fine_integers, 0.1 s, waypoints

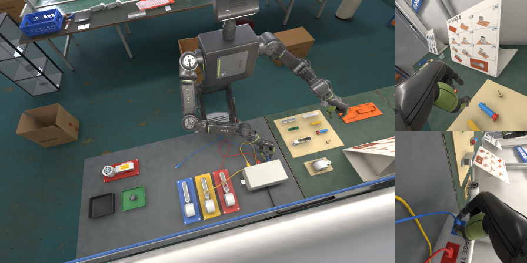R 541 93 51, 74 2 -68, 0 100 3, 4, tips 15 33 125, 16 59 126, 6 45 63, -10 43 57, -22 42 51. L 453 494 160, 28 17 -95, -47 -83 -29, 16, tips 15 -25 124, 15 -69 125, 6 -43 74, -10 -40 66, -21 -39 60. Base. Camera 823 -314 1043, -49 6 -87, 24 97 -7
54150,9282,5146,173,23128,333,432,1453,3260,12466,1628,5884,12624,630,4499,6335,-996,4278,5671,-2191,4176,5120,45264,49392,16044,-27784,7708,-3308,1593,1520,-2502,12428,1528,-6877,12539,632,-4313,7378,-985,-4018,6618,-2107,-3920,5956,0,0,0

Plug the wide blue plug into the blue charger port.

54684,8942,5146,179,23135,334,0,1678,4457,12168,1736,4673,12220,616,4479,6273,-996,4278,5571,-2154,4175,5120,45237,49326,16075,-27776,7708,-3305,1585,1501,-2434,12433,1533,-6829,12529,627,-4327,7403,-989,-4015,6619,-2171,-3927,5914,-2,74,0
